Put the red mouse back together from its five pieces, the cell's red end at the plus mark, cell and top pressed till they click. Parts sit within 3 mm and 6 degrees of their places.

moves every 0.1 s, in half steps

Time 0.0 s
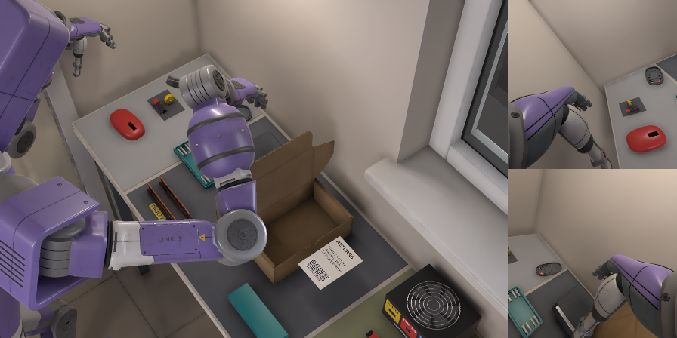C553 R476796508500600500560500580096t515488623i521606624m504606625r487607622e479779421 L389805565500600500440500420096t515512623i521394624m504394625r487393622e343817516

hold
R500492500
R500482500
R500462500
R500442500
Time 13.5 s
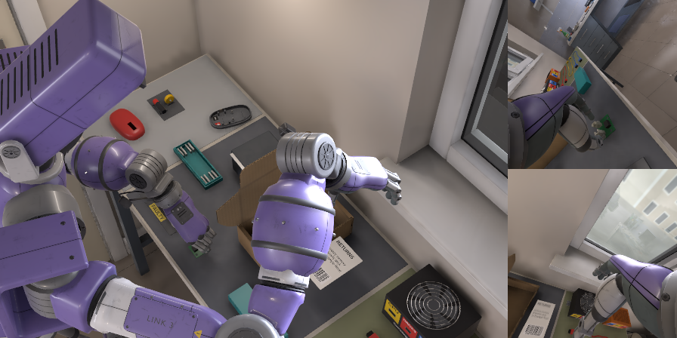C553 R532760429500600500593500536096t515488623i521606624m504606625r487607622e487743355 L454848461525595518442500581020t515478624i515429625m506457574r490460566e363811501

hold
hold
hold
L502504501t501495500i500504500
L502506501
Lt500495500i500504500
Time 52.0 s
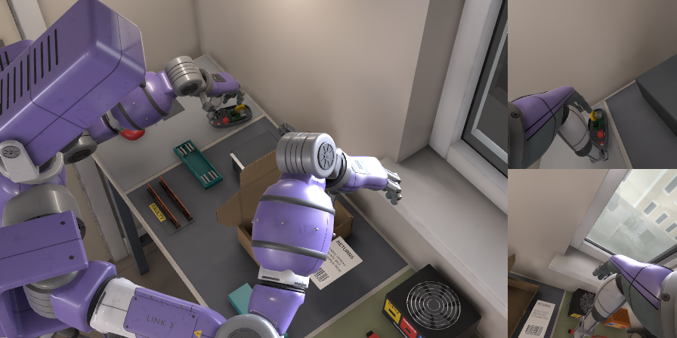C553 R532760429500600500593500536096t515488623i521606624m504606625r487607622e487743355 L466837548496600505426500432049t515498624i515409626m506457574r490460566e384811504

L500500500
hold
hold
hold
L500490500
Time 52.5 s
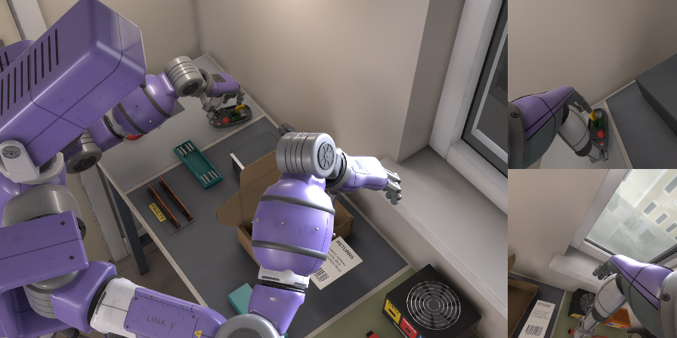C553 R532760429500600500593500536096t515488623i521606624m504606625r487607622e487744355 L466837548495600505426500432049t515498624i515409626m506457574r490460566e385813502

L498476499
L493452501
L481436502
L460436504
L437446504498502499500
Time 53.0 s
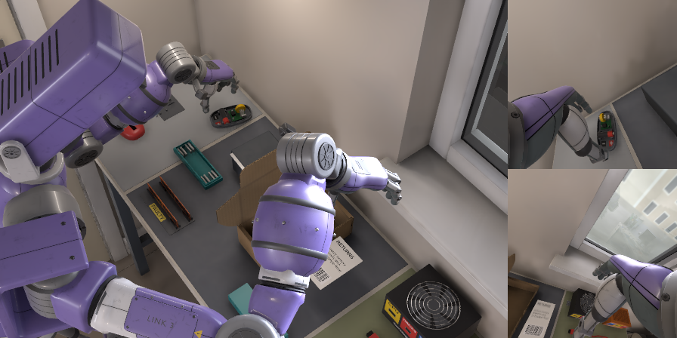C553 R532760429500600500593500536096t515488623i521606624m504606625r487607622e487744355 L462825549496600505426501432049t515498624i515409626m506457574r490460566e385811505

L419466506
L405482506496500498500
L401494506496500498500
L401500506
L400502508498500499500e425498466
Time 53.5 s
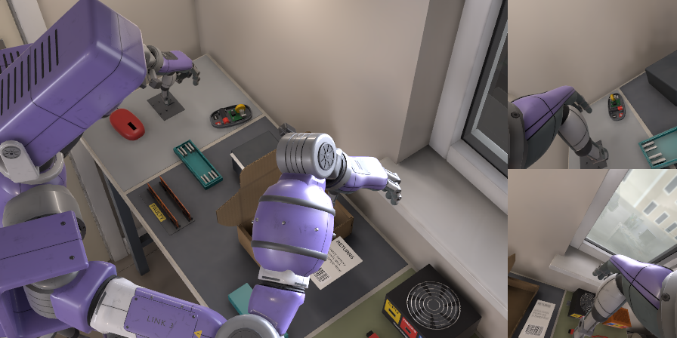C553 R532760429500600500593500536096t515488623i521606624m504606625r487607622e487744355 L438820550498600504426501433049t515498624i515409626m506457574r490460566e366811502

L400506508496500498500
L400520508
L400536508498500499500
L407552507498500499500
L416564507498500499500
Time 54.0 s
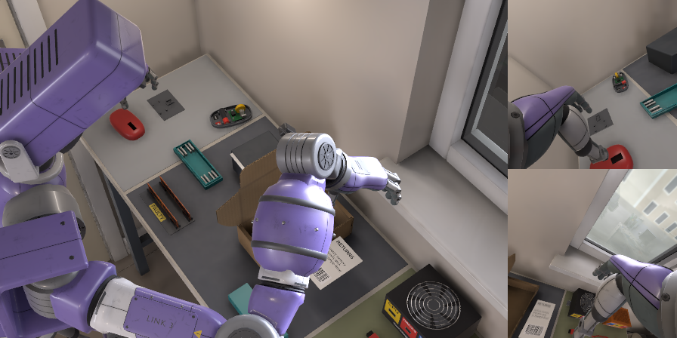C553 R532760429500600500593500536096t515488623i521606624m504606625r487607622e487743354 L412826552500600502426501433049t515498624i515409626m506457574r490460566e346809488

L430566505497500501500
L453556503498500499500e468488466
L477546502e471486486
L491536500e481490493
L500524500
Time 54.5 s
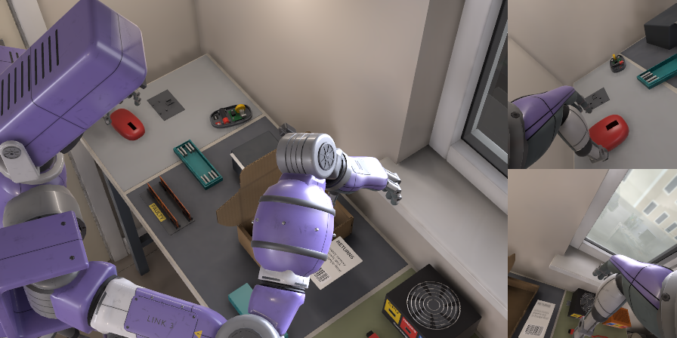C553 R532760429500600500593500536096t515488623i521606624m504606625r487607622e487744355 L401839552500600500425500433049t515498624i515409626m506457574r490460566e337806480

L503514499
L501508498
L500502500
hold
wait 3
L500498500
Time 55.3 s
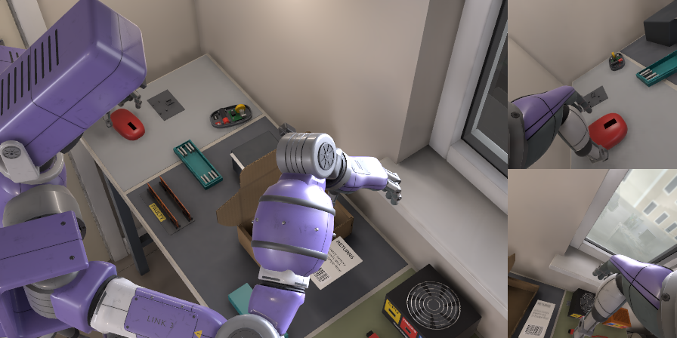C553 R532760429500600500593500536096t515488623i521606624m504606625r487607622e487744355 L401842552500600500426500433049t515498624i515409626m506457574r490460566e337806480

hold
hold
hold
L500506500
L501516503
L501526503500498500500
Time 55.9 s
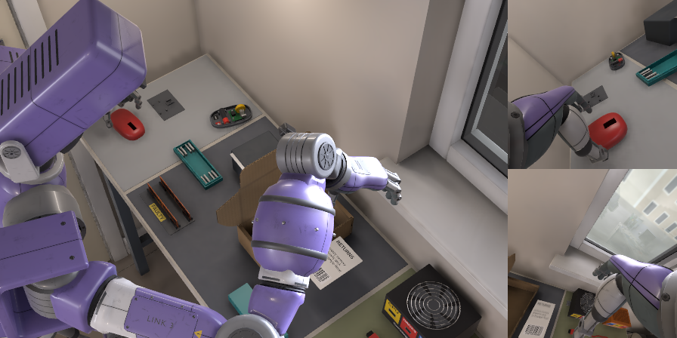C553 R532760429500600500593500536096t515488623i521606624m504606625r487607622e487744355 L401843552500600500426501433049t515498624i515409626m506457574r490460566e338806479

L501530503
L502528501
L500522500e492494503
L500514500e485488508
L499510502e486488511
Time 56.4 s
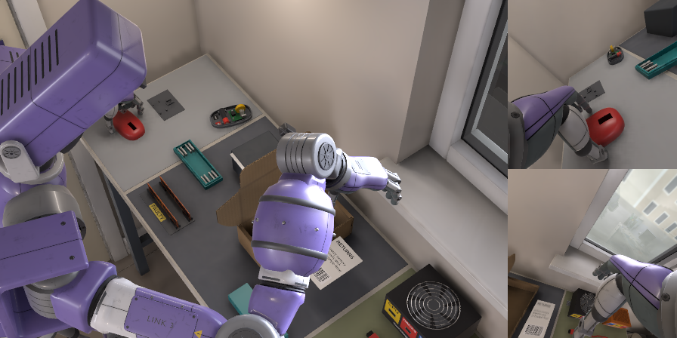C553 R532760429500600500593500536096t515488623i521606624m504606625r487607622e487743355 L401850553500600500426501433049t515498624i515409626m506457574r490460566e337806479

Le493494505
hold
hold
L499500497t500495500i500504500
L500502496
Li500504500
